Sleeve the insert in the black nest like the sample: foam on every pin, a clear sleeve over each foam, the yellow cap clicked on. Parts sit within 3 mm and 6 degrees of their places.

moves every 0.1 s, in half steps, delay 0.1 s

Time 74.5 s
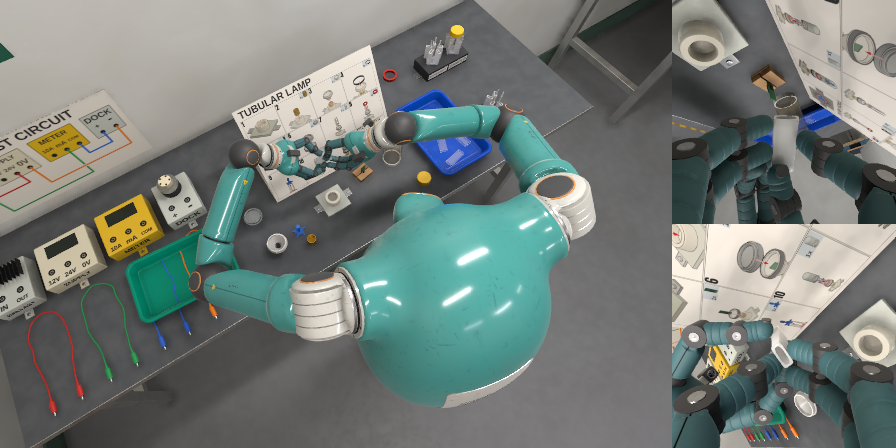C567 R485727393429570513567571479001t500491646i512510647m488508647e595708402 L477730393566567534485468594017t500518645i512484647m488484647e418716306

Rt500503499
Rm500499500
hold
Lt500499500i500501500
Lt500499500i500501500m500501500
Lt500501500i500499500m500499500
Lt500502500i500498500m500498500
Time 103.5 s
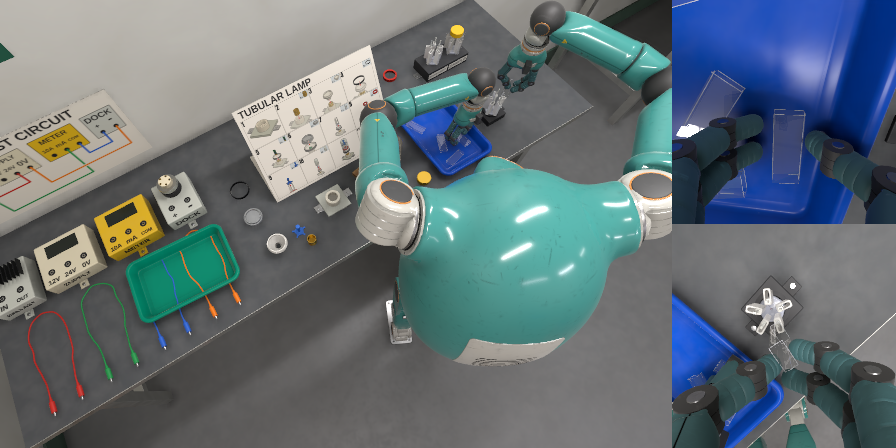C567 R614726449504600508598498479001t500490646i512512647m488505645e671679400 L584765433500600500579500562031t500525645i512477646m488476646e516702403

R498514500498524502500
R498522500500512502500
R500526500500506500500
R500524500
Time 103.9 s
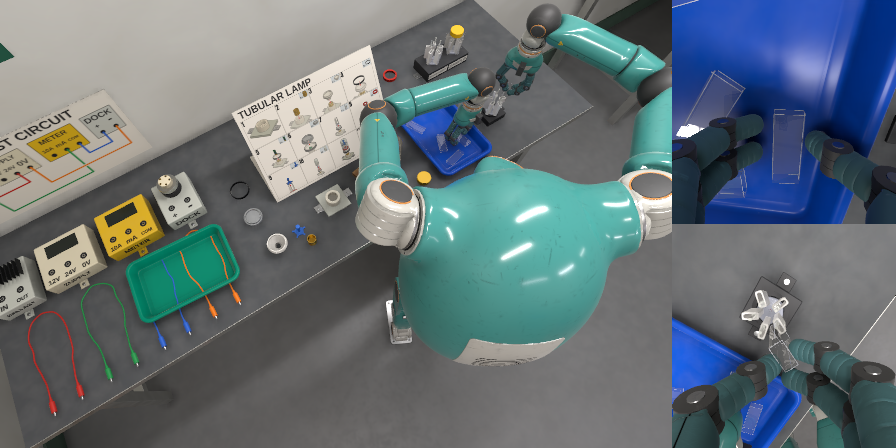C567 R613730449504600506591499458001t500490646i512512647m488505645e670681400 L584765433500600500579500562031t500525645i512477646m488476646e516702403

R500518500 Lm500500501
R500512502
hold
hold
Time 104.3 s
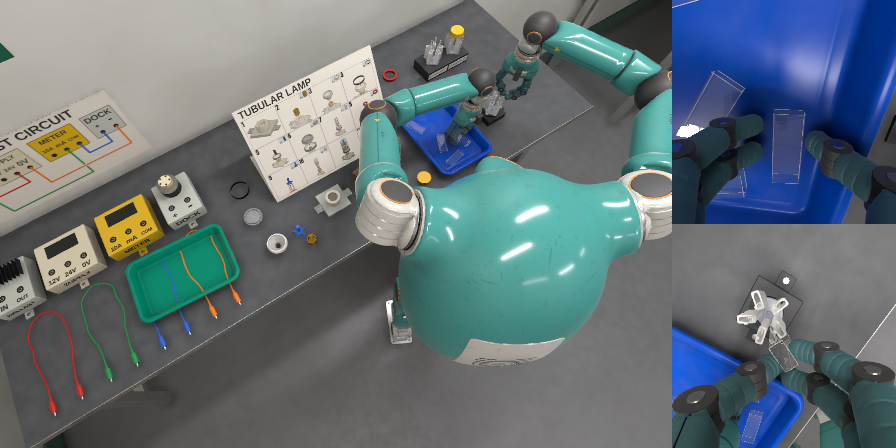C567 R613734449504600506590499457001t500490646i512512647m488505645e670683400 L584765433500600500579500562031t500525645i512477646m488476647e516702403

R500500500
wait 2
R500500502
R500500504 Lm500500499
R500504502
R500508500
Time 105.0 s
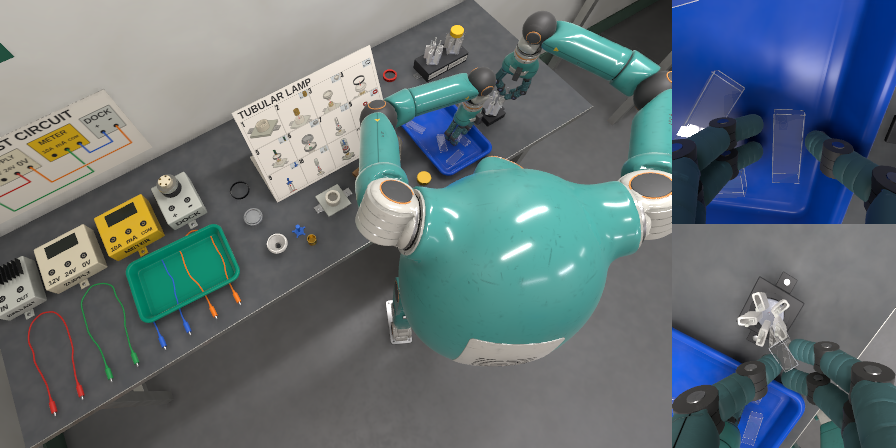C567 R613734450504600506590499457001t500490646i512512647m488505645e670683400 L584765433500600500579500562031t500525645i512477646m488477647e516702403

R500510500
R500508500
hold
R500502500
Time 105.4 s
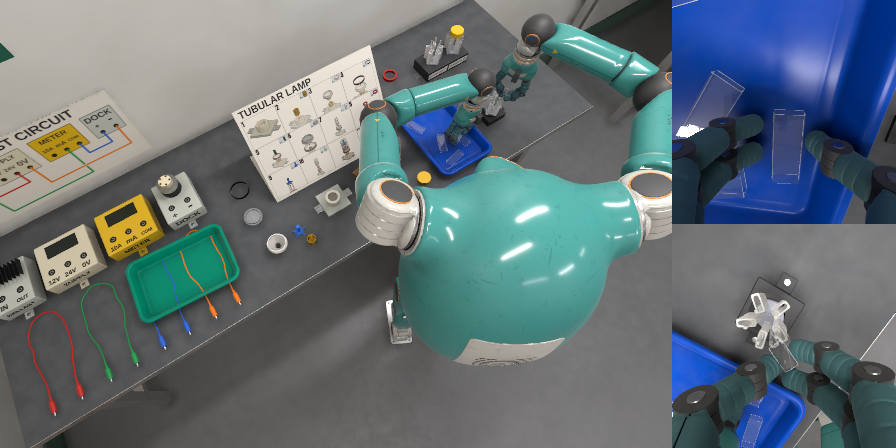C567 R613736450504600506590499457001t500490646i512512647m488505645e670684400 L584765433500600500579500562031t500525645i512477646m488477646e516702403

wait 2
R498502500498498500500 Lt500496500i500504500m500503500
R498506502496498498500 Lt500495500m500504500
R500508504494492497500 Li500505500
R500508504494484497500 Lt500499500i500501500m500499500
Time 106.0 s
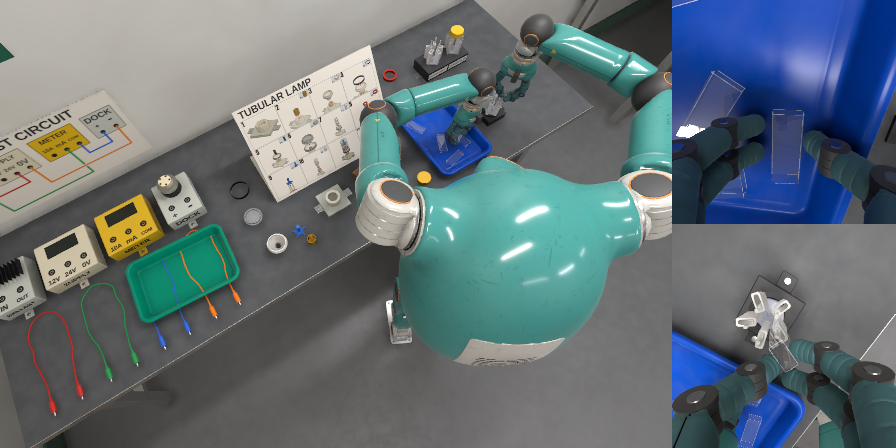C567 R613737450505600505591498458001t500490646i512512647m488505645e669684401 L584765433500600500579500562026t500522645i512479646m488479646e516702403

R502508504496474498500 Lt500499500i500501500m500500501
R502506502498468498500 L500500500
R502506500498468498500 Lm500501500
R504508500498468498500 Lt500499500
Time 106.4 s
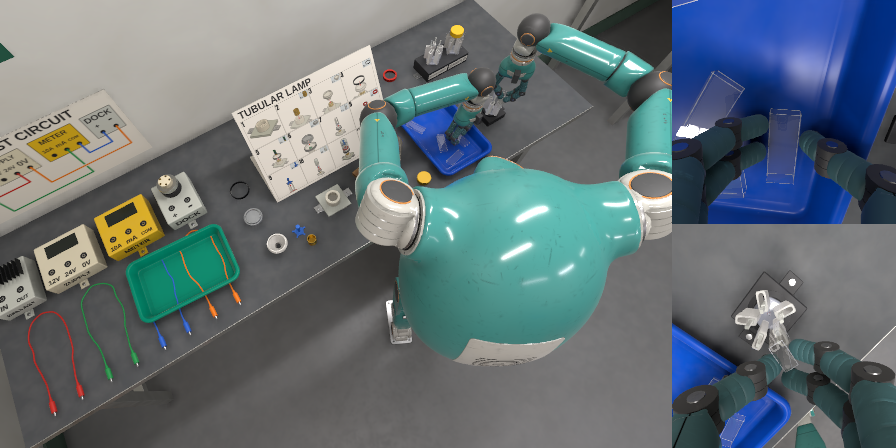C567 R613738450506600502596495472001t500490646i512512647m488505645e667684401 L584765433500600500579500562023t500520645i512481646m488479646e516702403

R504512502498470498500 Li500501500
R504516502498474498500 L500498500498500502500
R502524500500480500500 L500494500
R500532500500486500500 L500488500500500500500t500499500m500501500
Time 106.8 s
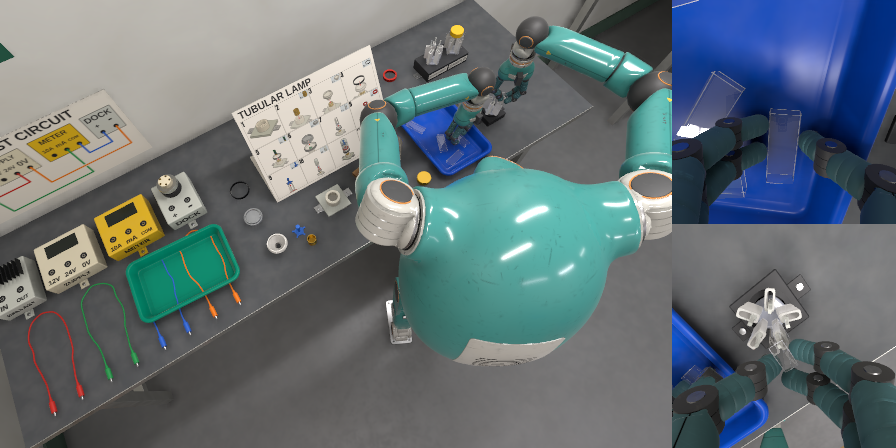C567 R614741451507600502600493497001t500490646i512512647m488505645e667684401 L584765433499600499579501562022t500520645i512481646m488480646e516702403

R500528498500492500500 L500472500
R498516498t500504498i500494498 L500458500
R500506500t500501499i500498499 L500448500501496494500i500501500
Rt500499500i500501500m500501500 L500446502503490488500e478490504
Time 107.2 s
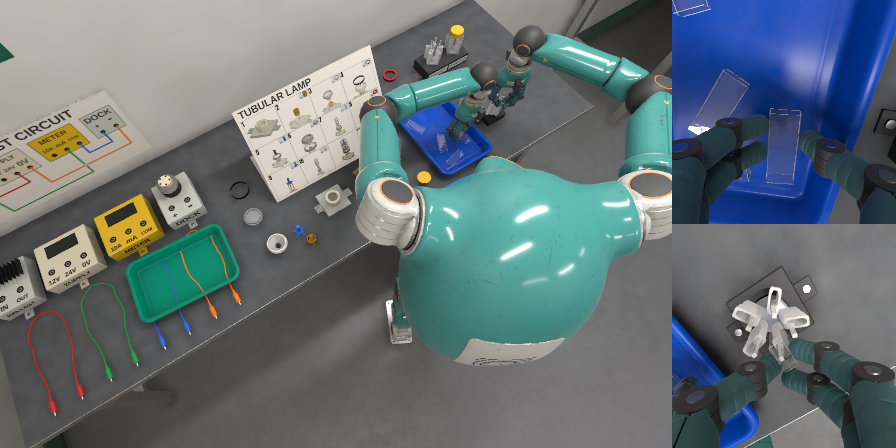C567 R614746450507600503600493504001t500490646i512512647m488505645e667687401 L584759433499600499579501562022t500519646i512481647m488480646e515699404

Rt500498500i500502500m500503500 L497450506504480482500e464500498
R500498500t500497500i500503500m500504500 L495460508504474476500
R500488502t500496500i500504500m500504500 L495464508507472471500t500498500
R500474500i500503500 L495466508507470469500
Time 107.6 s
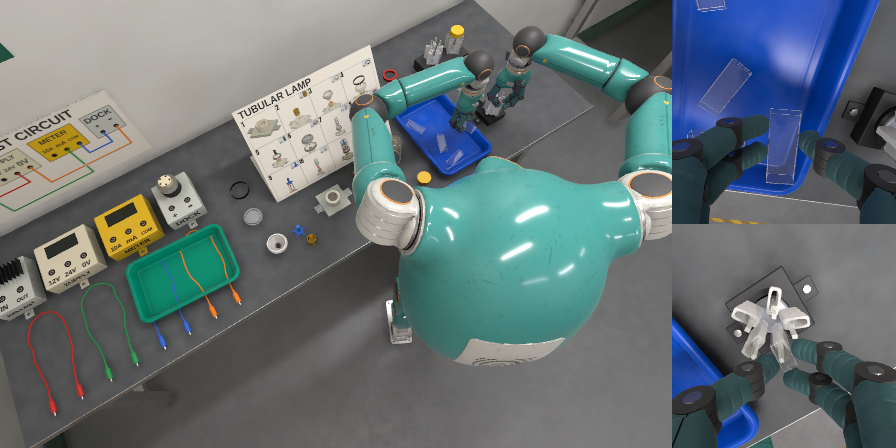C567 R614747450507600503600493504006t500488646i512514647m488507645e668687401 L584748435512599503569489572022t500519646i512481647m488480646e508699404

R500456500500500502500i500500499m500504501 L495466508503470468500m500501500
R498444498500502504500t500496500i500501500m500507502 L497468508501472466500t500499499
R498440496503506514500t500497500i500501500 L497468510501472466500
R495444491505508527500i500501500m500505501 L495468510499472466500
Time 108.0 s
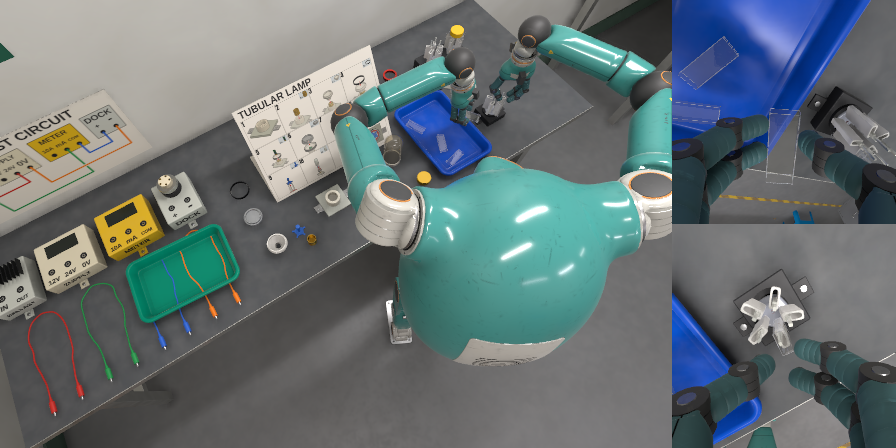C567 R614739450506600503600494504011t500485646i512516647m488511645e668683401 L583741436532594511549474583021t500519646i512481647m488480647e496703401

R491452485506512539500 L497468510497472466500i500502500
R490458483507516549500 L497472514495474465500
R488462481507518553500 L496474518496476463500
R486466478505518555500 L498478520494478463500
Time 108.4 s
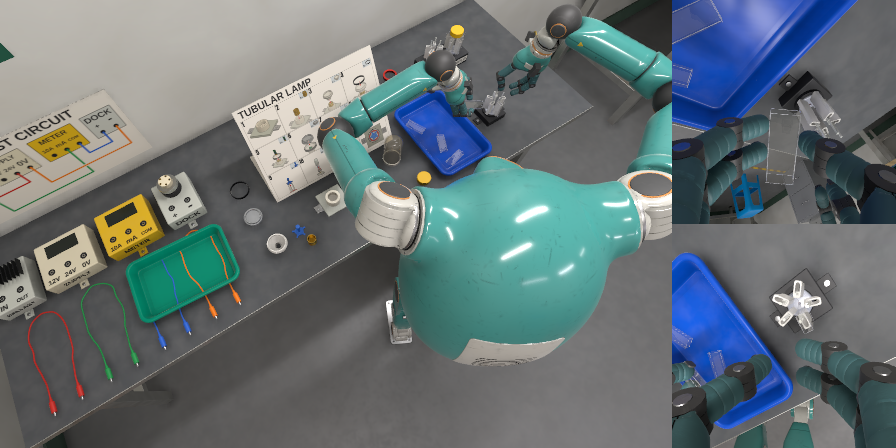C567 R612726448478597510597522495017t500482646i512517647m488516646e680682394 L583733439554582520519465592021t500519645i512481647m488480647e488709395

R480474476502516557500 L504488519495482471500
R476482476501514554500 L512498517496486478500i500501499
R470498481500512544500 L517506514497492486500
R465512488501508532500 L513510509
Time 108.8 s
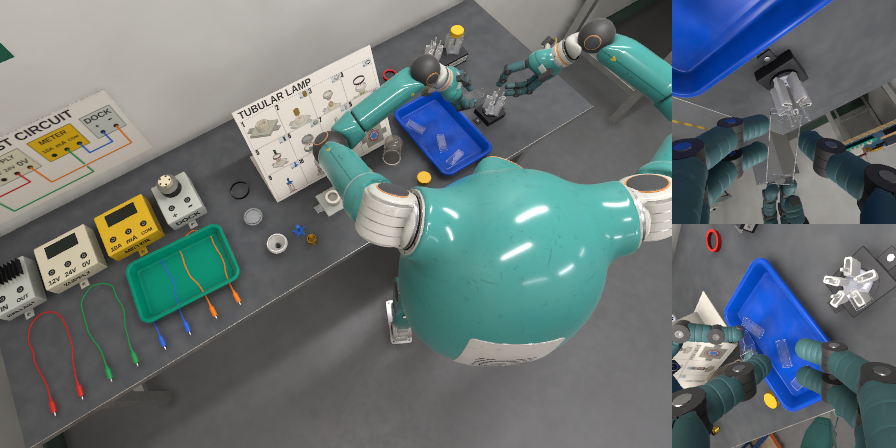C567 R606720443443580518579560485018t500482646i512517647m488517646e692690382 L584730443568569525498467594021t500519645i512481647m488480647e486715390

R462522498500504520500 L508508505500498500500
R465528505
R475526506500500502500
R483516504
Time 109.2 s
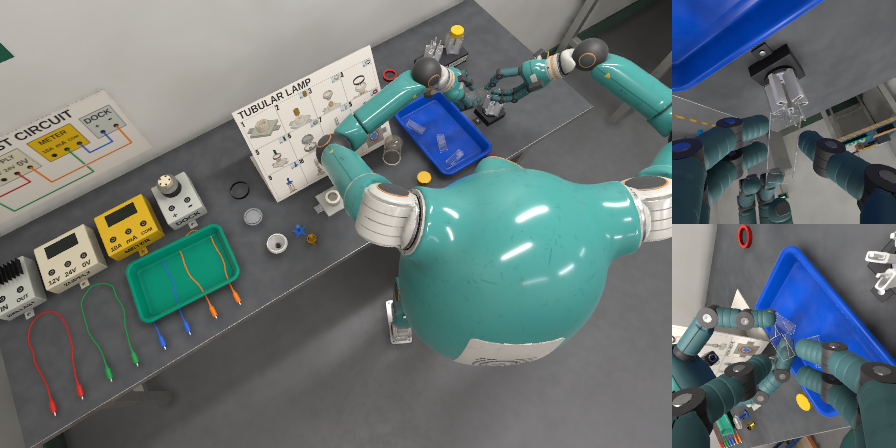C567 R598724442431570520568572482018t500482646i512517647m488517646e692697380 L586731445569567526495468595021t500519645i512481646m488480647e487717390

R494508501
hold
hold
R498502498504504502500t500503499i500497499m500499500
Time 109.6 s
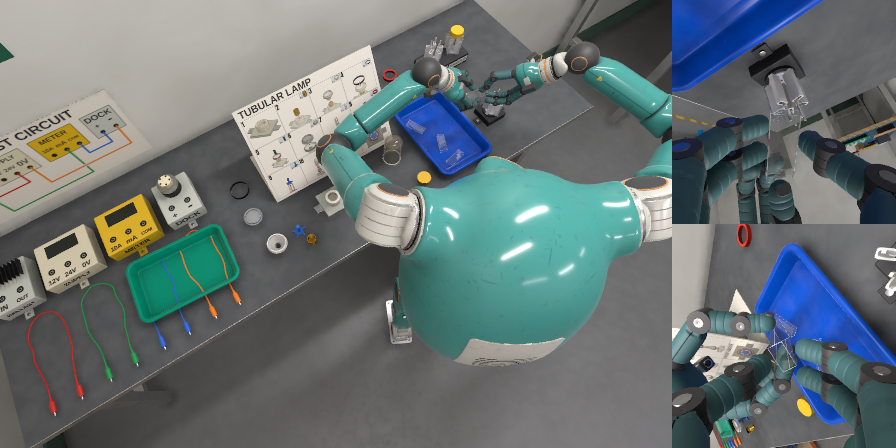C567 R596726443431569520567572482018t500482646i512517647m488517646e690699381 L586731445569567526495468595021t500519645i512481646m488480647e487717390

R496504496506506503500t500505498i500495498m500497499
R496502498504504502500t500505500i500494500m500495500
hold
R500500500t500503501i500497501m500496501
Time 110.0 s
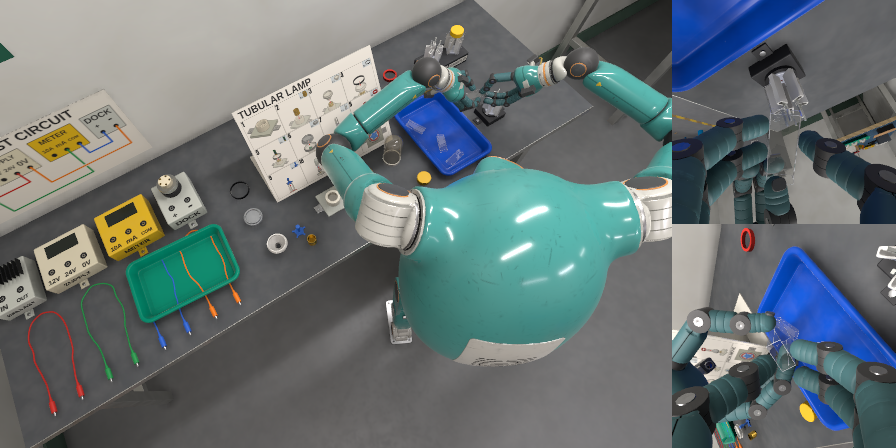C567 R596727442431568524566573482009t500486645i512512646m488514646e691700379 L586731444569567526495468595021t500519645i512481646m488480647e487717390

Rt500504500i500495500m500496500
Rt500500499i500499500m500495500
Rt500499500m500495500
Rm500495500
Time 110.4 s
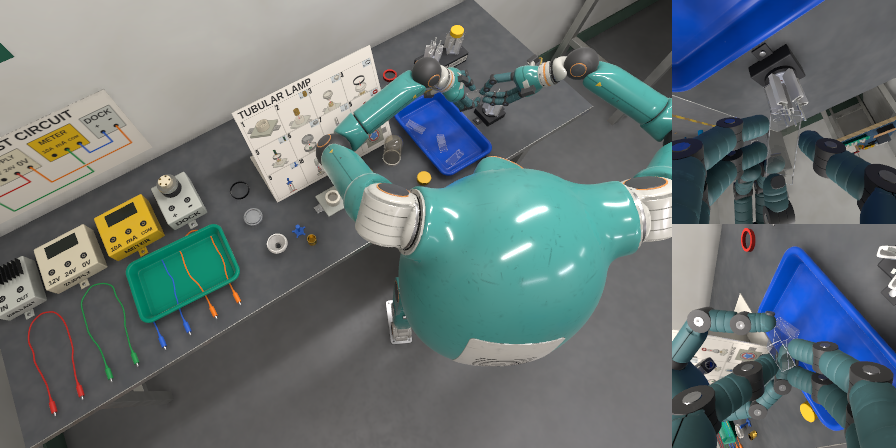C567 R596727442431568524565573482006t500487646i512511648m488509647e691700379 L586731445569567526495468595021t500519645i512481646m488480647e487717390

Rt500502500i500496499m500499500
Rt500506498i500494498m500498499
Rt500507497m500499498
Ri500494498m500498499
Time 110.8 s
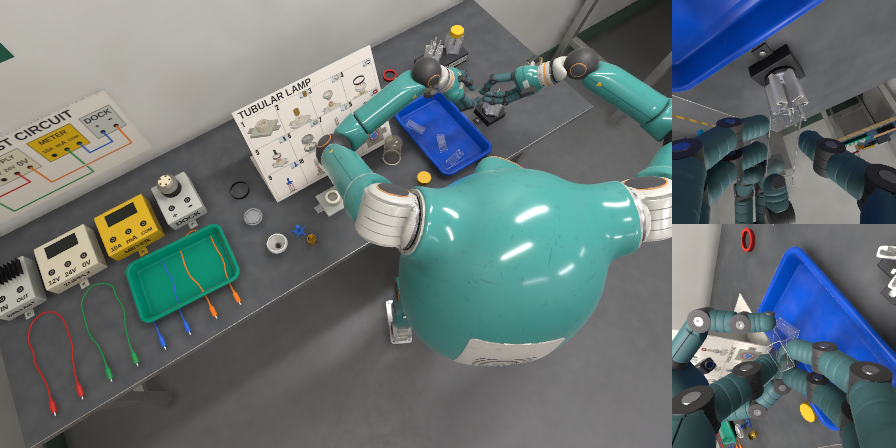C567 R596727442431568524566573482003t500488645i512510647m488506646e691700379 L586731445569567526495468595021t500519645i512481646m488480647e487717390

Ri500493498m500498499
Lm500502500
hold
Ri500493497 Lt500499500i500501500m500501500
hold
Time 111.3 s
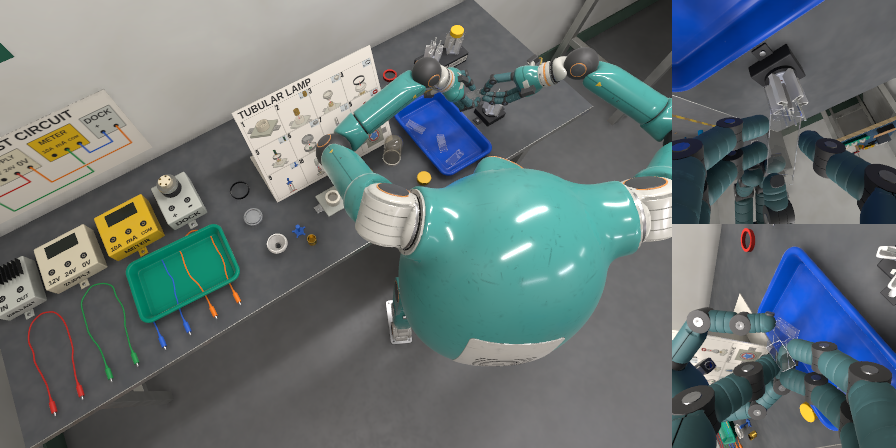C567 R596727442431568524566573482001t500489645i512510648m488504645e691700379 L586731445569567526495468595021t500519645i512481646m488481647e487717390

Lt500501500i500499500m500499500
Lt500502500i500498500m500497500
Lt500503500i500497500
hold
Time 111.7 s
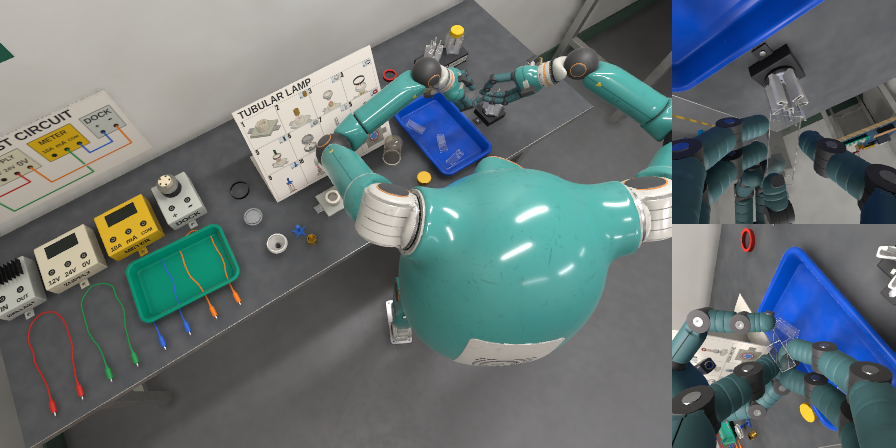C567 R596727442431568524566573482001t500489645i512510647m488504645e691700379 L586731445569567526495468595023t500520645i512481646m488480647e487717390

Lt500502500
hold
L498498500
L490490497
R502498500 L483484492
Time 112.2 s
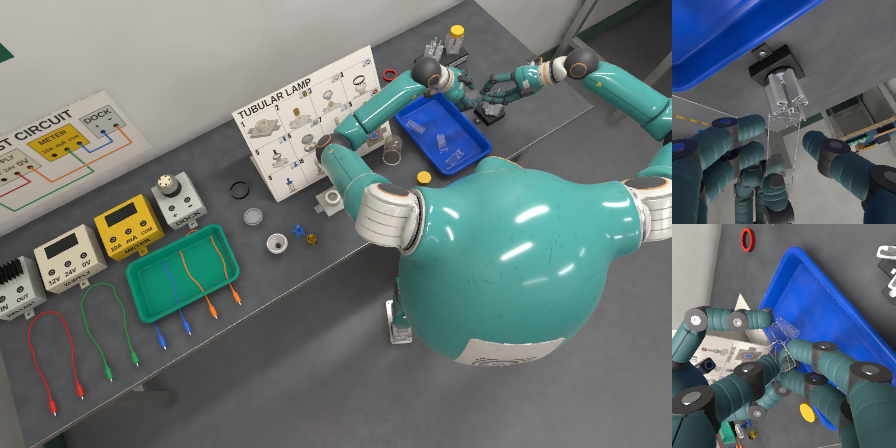C567 R596727442431568524566573482001t500489645i512510647m488504645e691700379 L586731445569567526495468595028t500523645i512478647m488478647e487717390

R508492497498502498500 L475478487504504504500
R515486495496504496500 L468478483507510511500t500502500i500498500m500499500
R516482500491508493500 L470488481510520519500
R516482504483514486500 L476504479515528528500
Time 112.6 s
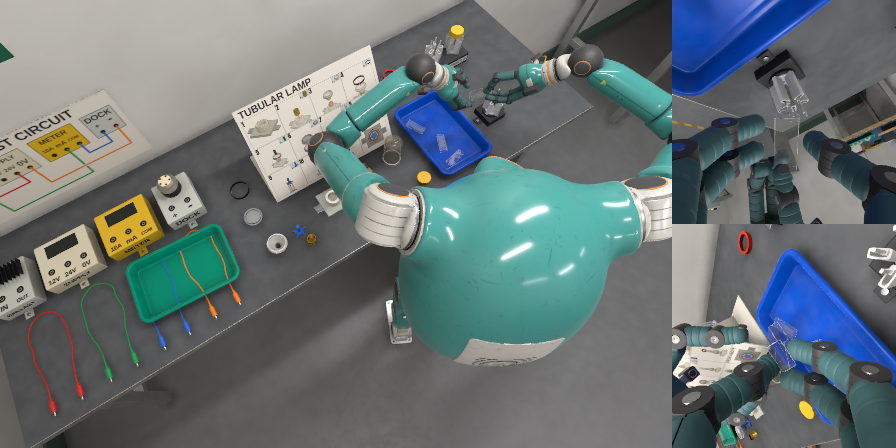C567 R598724442433570524567572479001t500489645i512510647m488504645e692698379 L580727441567570525502464593029t500524645i512478647m488477647e483714390

R511484507478522482500 L482516480519534534500
R507490511474526477500 L488522481518538536500
R505494513474528475500 L490526483516542538500
R505494513476530476500 L489528485514544538500
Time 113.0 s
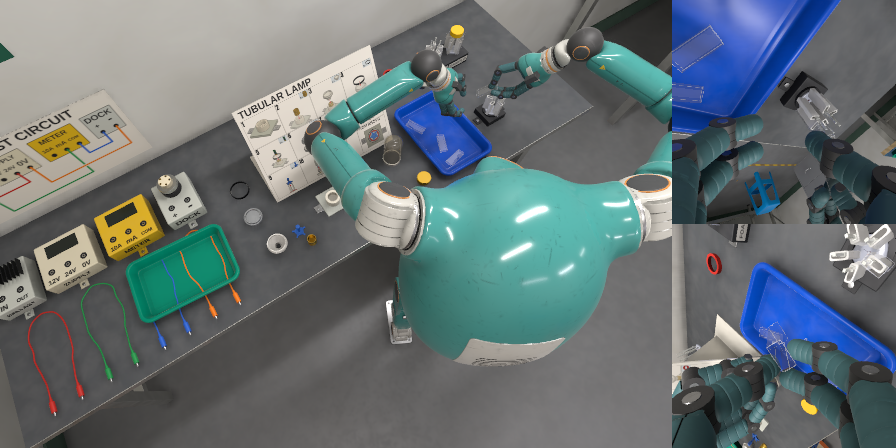C567 R601722443447582521570556456001t500489645i512510647m488504645e690691385 L576731437553582520537457582031t500525646i512476647m488477647e481707393

R505496513476532476500 L493530487513544535500
R505498515478532476500 L495532489511546535500
R505498515481532474500 L495534489507546535500
R505496515481532474500 L495534489505548533500
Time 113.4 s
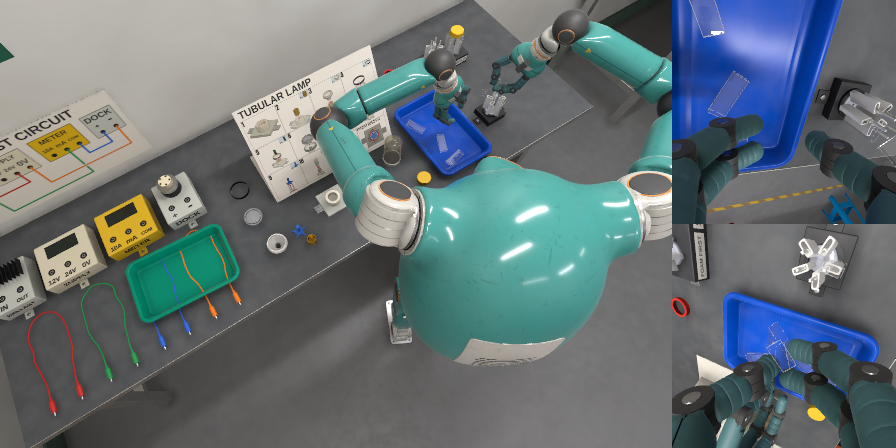C567 R602721446465592517566537434001t500489645i512510647m488504645e681684393 L574737434537592513569463562031t500525646i512476647m488477647e485700398

R505496515484532474500 L497534490503550530500
R505498513487534473500 L497534492501550530500
R505500513489534471500 L497534492499548530500
R505502515491532473500 L495534491497546528500
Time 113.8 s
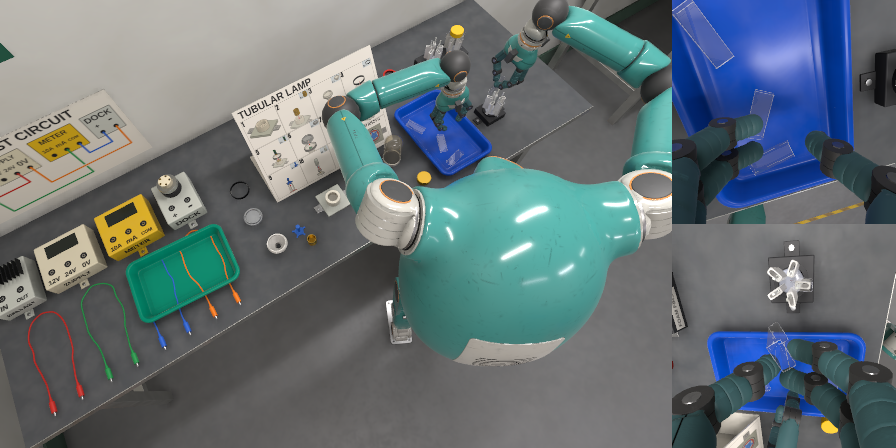C567 R604721449488599510552515416001t500489645i512510647m488504645e671678400 L572745432517598505594482530031t500525646i512476647m488477647e493696402

R505510513492528477500 L495538491496540522500
R503518508494520483500 L499538494496530516500
R502520504495512491500 L500534496499518510500
R500518502 L500524498
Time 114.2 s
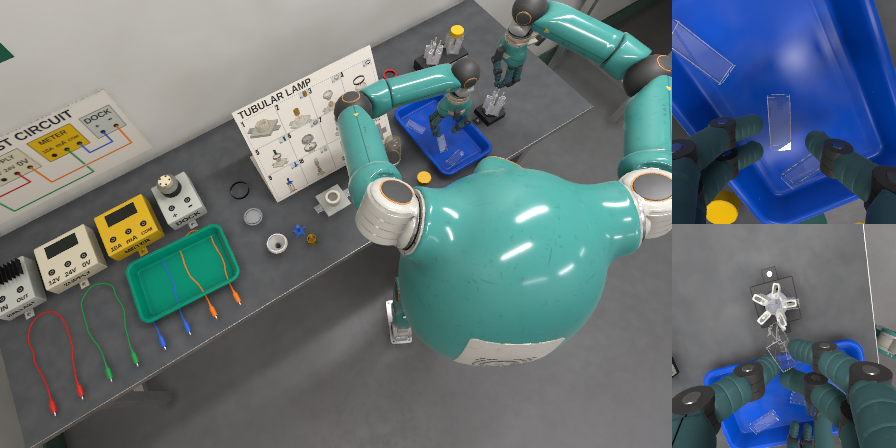C567 R605723451507600503534501406001t500489645i512510647m488504645e661675405 L571753430501600500600499501031t500525646i512476647m488477647e500695404

R500512500 L498512500
L500504500500500500500
R500500500
hold
R500502500500500498500
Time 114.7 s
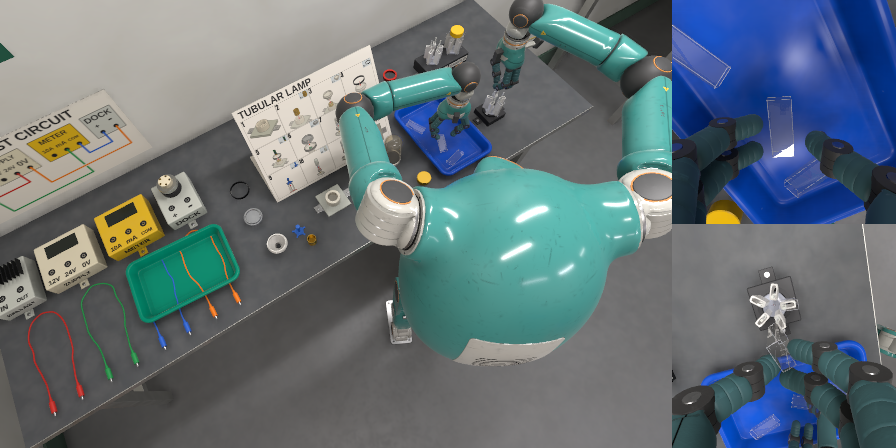C567 R605725451508600502532500405001t500489645i512510647m488504645e660676405 L571756430499600500600501497031t500525646i512476647m488477647e501696404

R500504502500504498500 L498508500500494500500
R500506502498506496500 L498520502500488500500
R500512502496508496500 L496530502498486500500
R498518502496508496500 L496532502500486500500
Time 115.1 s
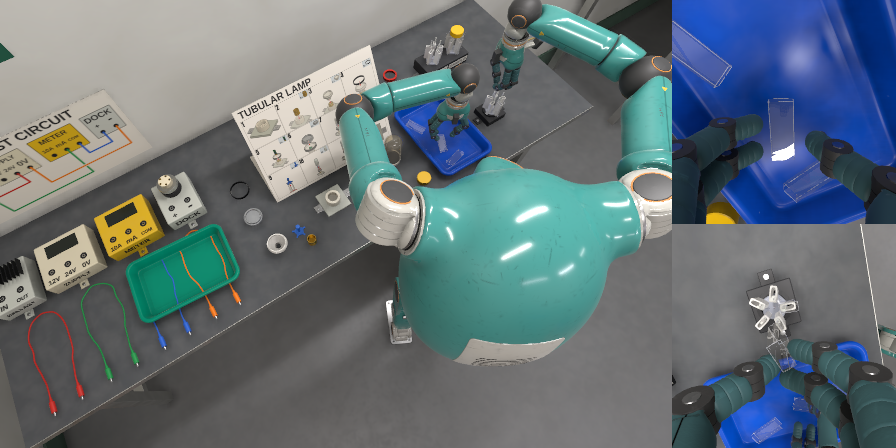C567 R605726451510600502530499405001t500489645i512510647m488504645e659677405 L571758430499600500600501502031t500525646i512476647m488477647e501697404

R500522500 L498528500
R498526498 L500520500500498500500
R498524498 L500510500
R500520500 L500506500
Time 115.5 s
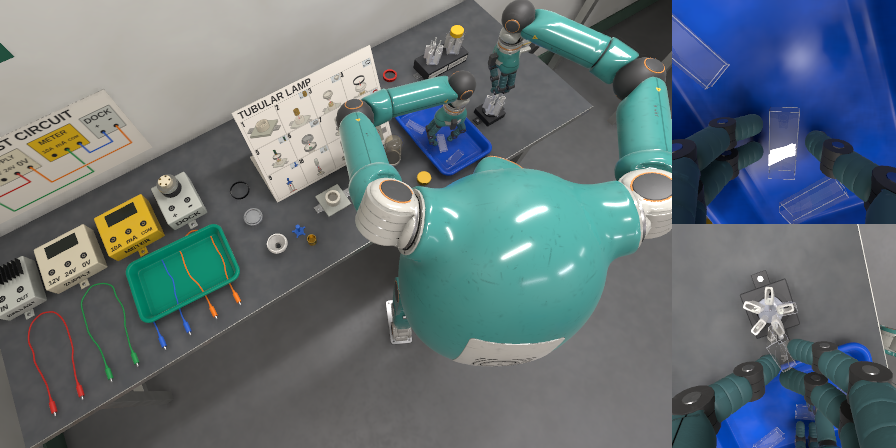C567 R605731451512599500526497404001t500489645i512510647m488504645e657679406 L570764430499600500600501508031t500525646i512476647m488477647e501700403

R502514500
R502510502
R500504502
Rt500504499i500492497
